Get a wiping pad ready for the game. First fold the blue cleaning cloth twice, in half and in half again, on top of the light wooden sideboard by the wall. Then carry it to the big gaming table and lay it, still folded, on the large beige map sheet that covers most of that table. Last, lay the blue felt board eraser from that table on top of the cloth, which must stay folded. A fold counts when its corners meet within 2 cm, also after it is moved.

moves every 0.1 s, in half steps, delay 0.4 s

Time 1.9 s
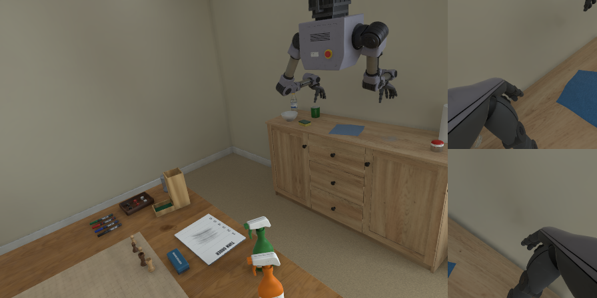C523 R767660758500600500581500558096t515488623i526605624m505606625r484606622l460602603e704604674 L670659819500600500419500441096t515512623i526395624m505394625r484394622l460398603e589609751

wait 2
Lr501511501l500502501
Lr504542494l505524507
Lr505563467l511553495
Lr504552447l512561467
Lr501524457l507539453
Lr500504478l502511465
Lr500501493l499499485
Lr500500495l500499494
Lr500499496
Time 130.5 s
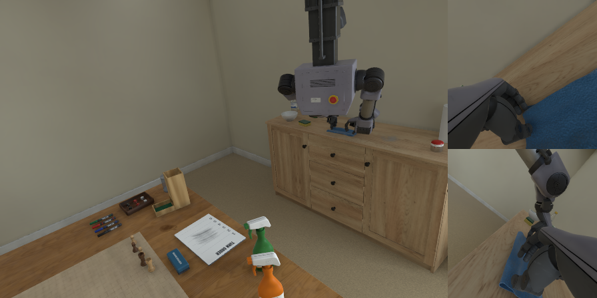C523 R704710751484596522444473578034t515523624i523571625m505571626r489540566l473538560e685664656 L688714795496600505436501423026t514473624i522432625m505433625r489460566l473462560e630645710

R493500493 L497504494t500506501i500498501m500497500
R493500493 L497504494t501507500m500497500
R493500493 L497504494t501506500i500499500
hold
Li500499500
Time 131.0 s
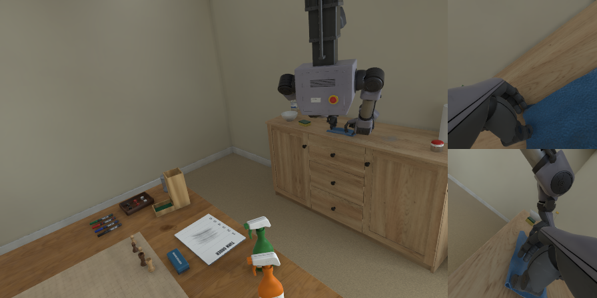C523 R703711750484596522444473578034t515523624i523571625m505571626r489540566l473538560e684665655 L687714794496600505436501423031t514476624i523429625m505431625r489460566l473462560e630645710

R500502498
Lt500501500
Lt500499500i500501500r500500499l500500499
hold
R498500498 Lt501495500i500502500m500502500r500500498l500500498
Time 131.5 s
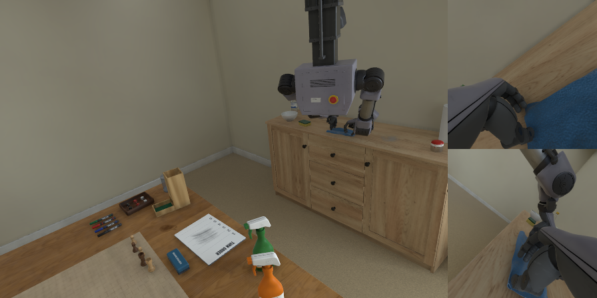C523 R702711749484596522444473578034t515523624i523571625m505571626r489540566l473538560e683665654 L687714794496600505436501423037t515480624i523428625m505428625r489460566l473462560e629646709

R496498496 L498502498t501491499i500504499m500504499r500500497l500500497
R494488496 L498498498498502498500
R496474498 L500492498496504496500t500495499m500503499r500500497l500500498
R501458506496498498500 L500482504496506496500t500499500i500501500m500501500r500500497l500500498
R507448517491498493500 L495476508496506496500t499507501i500496501m500496501r500500504l500500503
R509442531485496489500 L493468515497506494500
R509452533483496487500 L491474515497506494500
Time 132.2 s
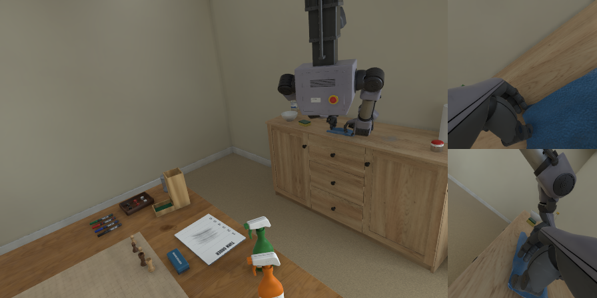C523 R701711748484596522444473578034t515523624i523571625m505571626r489540566l473538560e682666653 L686714793496600504435501424026t515473623i522432625m505431624r489460563l473462557e629647709

R506474521 L495484512r500500501
R502494504
hold
hold
hold
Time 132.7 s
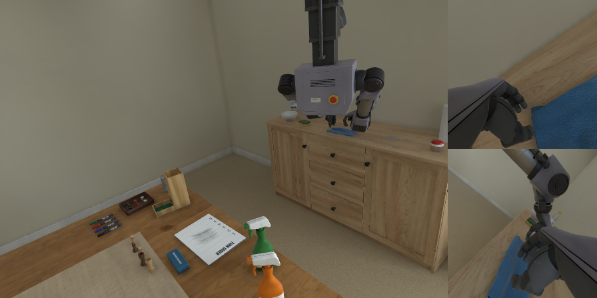C523 R703698753491599513441484579034t515523624i523571625m505571626r489540566l473538560e681661663 L685708796501600501431501427034t515478624i523429625m505428625r489460566l473462559e627647710

R505484514492498495500 L495490508498502498500
R508470525487496489500 L493482511498504498500
R506472525491498491500 L495484514
hold
R500502496498500500500 L500502494498500498500
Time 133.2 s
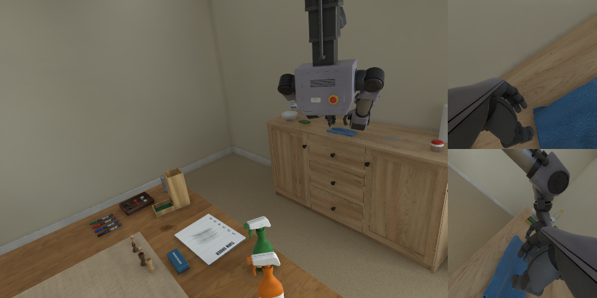C523 R703697754492599512440486579034t515523624i523571625m505571626r489540566l473538560e681660664 L685708796501600501431502428035t514478624i523429625m505428625r489460566l473462559e627647711

hold
R500498502 L500500502500500500500
L500500502
hold
R498504502
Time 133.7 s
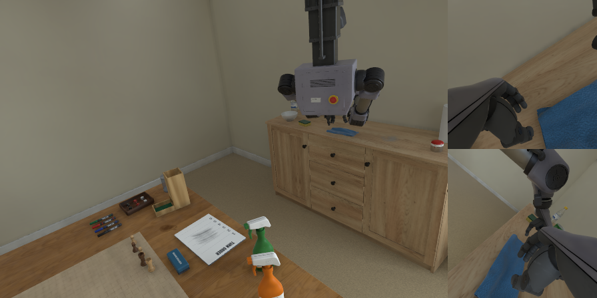C523 R705693757497600505439494579034t515523624i523571625m505571626r489540566l473538560e682655670 L684705797503600499430502429035t515478624i523429625m505428625r489460566l473462559e626647712

R490520519498498498500
R483538537496498498500
R476548550494496496500
R474552552496496496500 L500500500
R479550540496498496500
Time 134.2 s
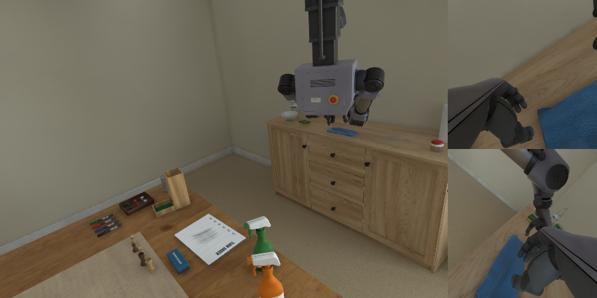C523 R705693757496600505439494579034t515523624i523571625m505571626r489540566l473538560e682655670 L684705798503600499430502429035t515478624i523429625m505428625r489460566l473462559e626647712

R484546525
R491542513
R495540508
R500524504
R500506500
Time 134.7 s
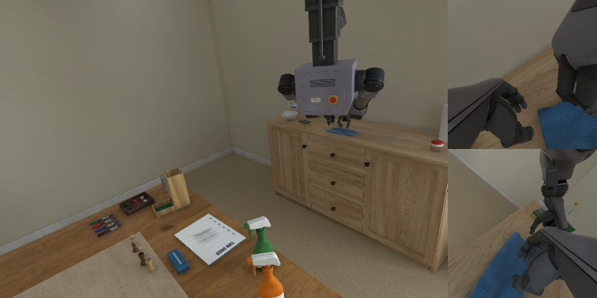C523 R699705768499600500436500577034t515523624i523571625m505571626r489540566l473538560e683647680 L684705798503600499430502429035t515478624i523429625m505428625r489460566l473462559e626647712

hold
hold
hold
R500504500500498500500
R500506500
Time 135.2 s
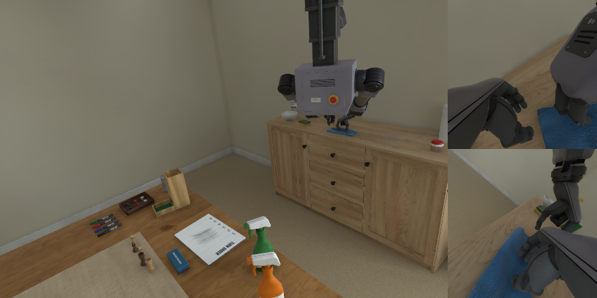C523 R698713770500600500436500577034t515523624i523571625m505571626r489540566l473538560e685643683 L684705798503600499430502429035t515478624i523429625m505428625r489460566l473462559e626647712

R500506500
R500506500
R500508500
R500506500
R500508498
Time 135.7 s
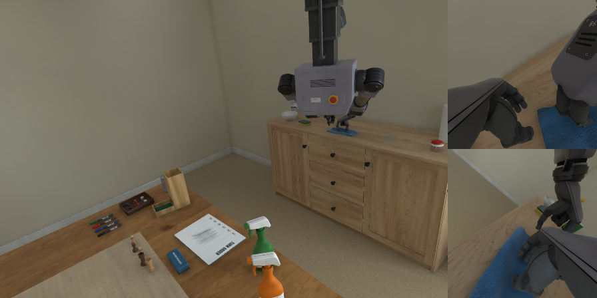C523 R698714770500600500436500577034t515523624i523571625m505571626r489540566l473538560e685643683 L684705798503600499430502429035t515478624i523429625m505428625r489460566l473462559e626647712

Rm500501500
Rt499500500
R500506498i500499500m500499500
Rt499504500i500496500m500496500
hold
Ri500496500m500496500
Rt500504500i500495500m500496500
R498508496t500504500m500496500
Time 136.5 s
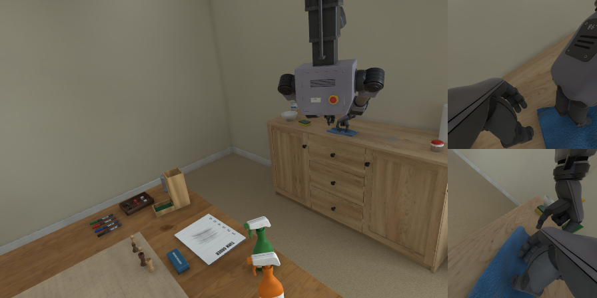C523 R698714770500600500436500577034t515522624i523571625m505571625r489540566l473538560e686642683 L684705798503600499430502429035t515478624i523429625m505428625r489460566l473462559e626647712

Ri500495500m500496500
Rt500504500i500495500m500496500
Rt500505500i500495500m500496500
Ri500495500m500496500
Rt500505500i499495500m500496500
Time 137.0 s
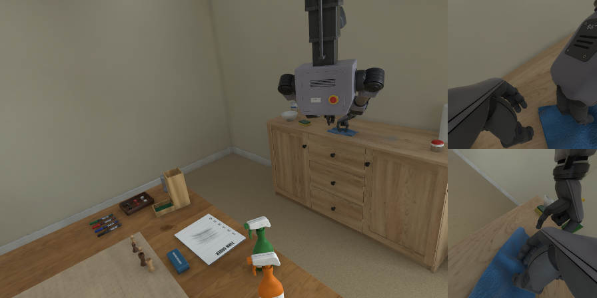C523 R698714771500600500436500577024t515526624i522565625m505564625r489540566l473538560e686642684 L684705798503600499430502429035t515478624i523429625m505428625r489460566l473462559e626647712

Rt500505500i499495500m500496500
Rt501505500i499494500m500496500
Rt501506500i499494500m500496501
Rt501506499i499493499m500495500
R498508496t500507499i499493498m500495500
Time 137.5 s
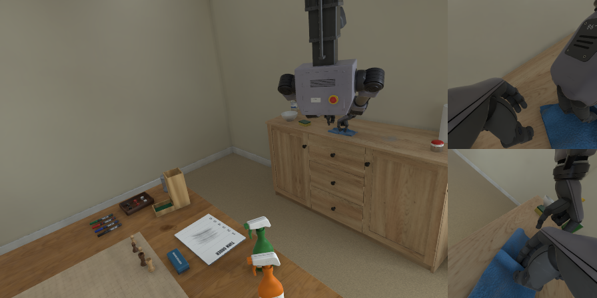C523 R698714771500600500436500577013t514531624i521558626m505559625r489540566l473538560e686642684 L684705798503600499430502429035t515478624i523429625m505428625r489460566l473462559e626647712

Rt500507499m500494499
Rt500502500m500495500
Rt501509497i500495498m500497498
Rt502522492i499489496m500492495r500501498l500500498
Rt504533485i499483493m500487491r500500497
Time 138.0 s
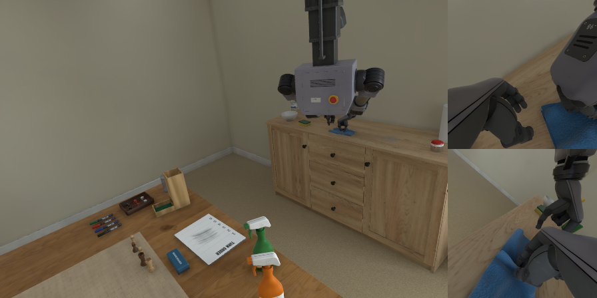C523 R698714771500600500436500577002t515535625i521552626m505552625r489540566l473538560e686642684 L684705798503600499430502429035t515478624i523429625m505428625r489460566l473462559e626647712

R498506496t504534484i498481492m500486492l500500497
Rr500500497
Rr500500497l500500498
Rt505534484m500486492l500500498
Rr500500497l500500498
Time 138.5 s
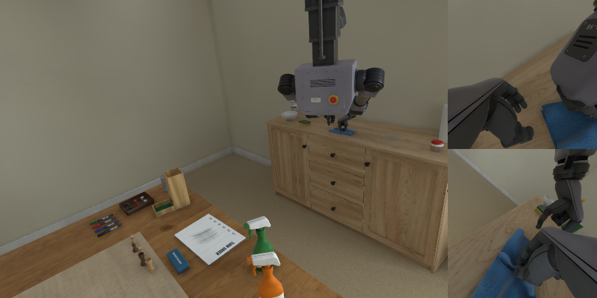C523 R698714771500600500436500577000t515537624i521550626m505549624r489541564l473538558e686642684 L684705798503600499430502429035t515478624i523429625m505428625r489460566l473462559e626647712

Rl500500498
R498504496m500486491r500501497l500501498 L498496500
R498486496500502502500l500501498 L490476501
R496464498504502504500r500501498l500501498 L478450502
R492446503507500507500r500501499l500501498 L464428501
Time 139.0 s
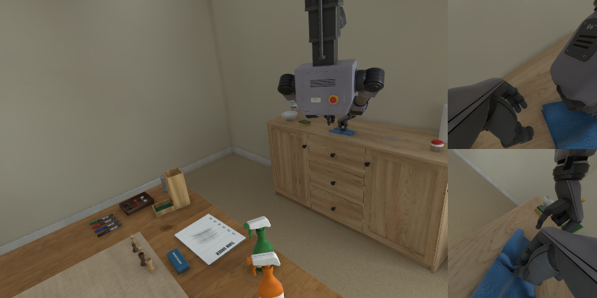C523 R698714771500600500436500577000t514537625i521549625m505548625r489540560l473538555e686642684 L684705798503600499430502429035t515478624i523429625m505428625r489460566l473462559e626647712

R489440507513500511500r500501499 L454420498
R487438515519500518500r500502499l500501499 L439428489502496498500
R484436519524500522500 L424438478502490494500
R482438521526500522500 L416452469502488494500
R485442517528500522500 L412456467502488494500
